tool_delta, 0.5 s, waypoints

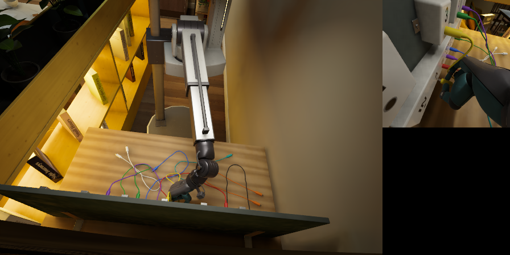R 25 847 195, 6 87 -48, -98 14 12, 0, tips 17 37 104, 21 58 104, 7 33 70, -8 29 64, -17 31 56. Base. Camera 899, 8 81 58, 100 -9 0

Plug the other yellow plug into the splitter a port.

R508499504500500500500t503514492i501486491m500500499r500500499l501500500 B500500500
